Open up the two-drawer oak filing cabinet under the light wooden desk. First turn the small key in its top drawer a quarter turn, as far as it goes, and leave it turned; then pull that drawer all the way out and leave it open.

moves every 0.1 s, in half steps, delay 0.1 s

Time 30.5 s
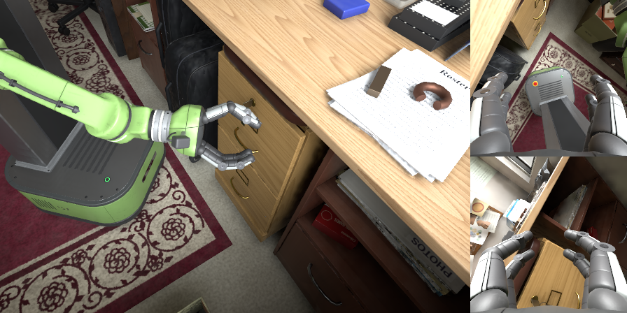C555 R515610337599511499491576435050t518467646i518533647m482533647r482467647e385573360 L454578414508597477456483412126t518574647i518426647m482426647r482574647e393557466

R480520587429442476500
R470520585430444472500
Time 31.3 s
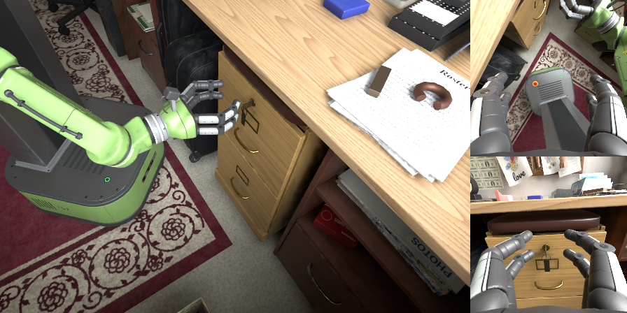C555 R502615366584500554554502416050t518467646i518533647m482533647r482467647e389576359 L454578414508597477456483412126t518574647i518426647m482426647r482574647e393557466

R499502501499498499500
R499502501
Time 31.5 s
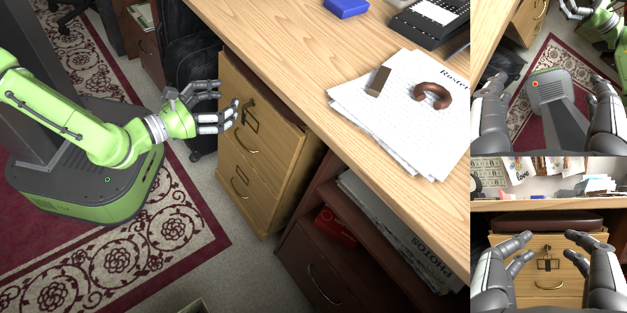C555 R502615367584500555555500416050t518467646i518533647m482533647r482467647e389576358 L454578414508597477456483412126t518574647i518426647m482426647r482574647e393557466

hold
R500506500 L499508501
R500520500e501514499 L499522501e500518500
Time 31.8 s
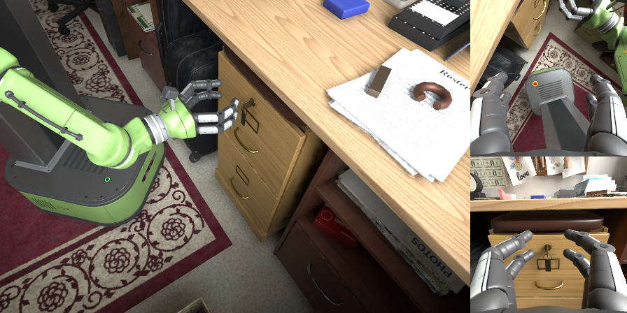C555 R502615367584500555555500416050t518467646i518533647m482533647r482467647e389576358 L454578414508597477456483412126t518574647i518426647m482426647r482574647e393557466

R500538500e504530499 L500538500e500534500
R499550501e504538499 L500550500e500542500
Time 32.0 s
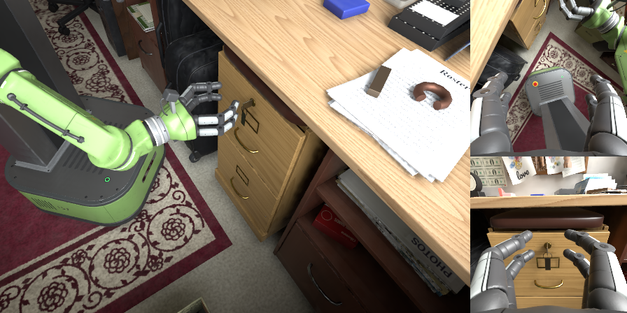C555 R502618367584500555555500416050t518467646i518533647m482533647r482467647e390577358 L454581414508597477456483412126t518574647i518426647m482426647r482574647e393558466

R500544500e501538499 L500544500e499538501
R500538500e499538501 L497538500e500536500
